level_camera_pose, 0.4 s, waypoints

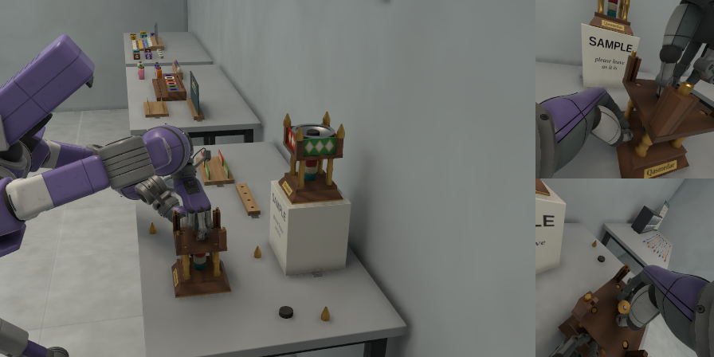R -155 691 1250, 0 100 0, 48 0 -88, 22, tips 12 27 124, 25 63 125, 4 66 126, -10 44 56. L -171 782 1304, 17 71 -69, -97 0 -24, 0, tips 16 -37 124, 16 -56 125, 7 -44 73, -10 -40 65. Base. Camera 833, 1 40 92, 100 -2 0
R461673562500600500548500412022t500500500i500500500m500500500r500500500 L457696576517571431403500476000t500500500i500500500m500500500r500500500 B500500500

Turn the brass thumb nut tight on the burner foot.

R461672562500600500559500419032t501494500i500507500m500506500r500499502 L455692584517571432403500476007t499505500i499494500m500500501r500500501 B500499501
